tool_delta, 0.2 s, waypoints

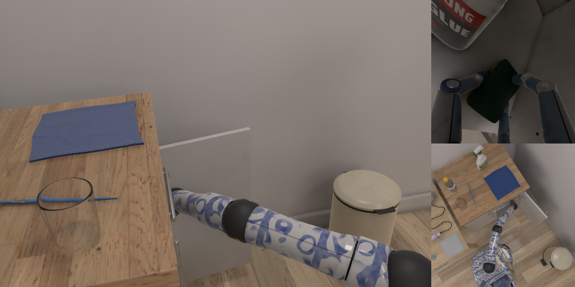R -332 896 953, -73 68 10, -22 -37 90, 49, tips 0 -38 147, 23 13 146, -28 19 147. Camera 1326, -3 50 86, 100 5 0

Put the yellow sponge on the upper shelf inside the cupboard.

R500500500500500500499t500501500i503502500m500497500
